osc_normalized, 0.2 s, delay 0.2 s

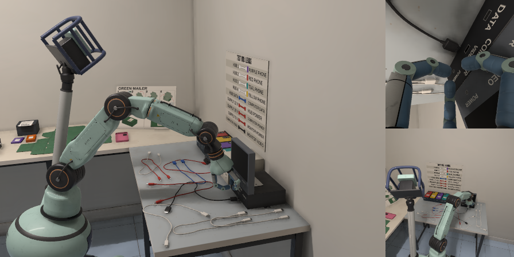R 608 -212 61, 35 -5 -93, 93 -12 36, 24, tips 0 -6 131, 23 13 133, -23 14 132. Base. Camera 171 -1407 710, 22 93 -30, 97 -24 -2

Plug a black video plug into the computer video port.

[0.000, 0.000, 0.000, 0.000, 0.000, 0.000, 0.56, 0.000, 0.055, -0.056, 0.000, 0.000, 0.000, 0.000, 0.000, 0.000, 0.000, 0.000, 0.000]
